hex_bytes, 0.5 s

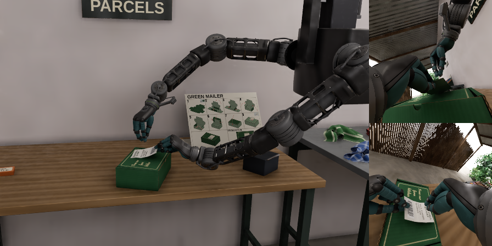R -156 441 1434, -2 99 -15, -58 -14 -80, 0, tips 15 44 123, 24 52 126, 6 53 125, -10 41 60. L -98 475 1411, -92 34 19, 38 89 23, 0, tips 16 -41 124, 17 -51 125, 6 -45 63, -10 -43 56. Base. Camera 597, 1 25 97, 100 -3 0

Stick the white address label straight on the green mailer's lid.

83286F93D806805824FFF8008008008008008008008008008008008007C68BC8217437D27EDFFF800800800800800800800800800800800800800800800
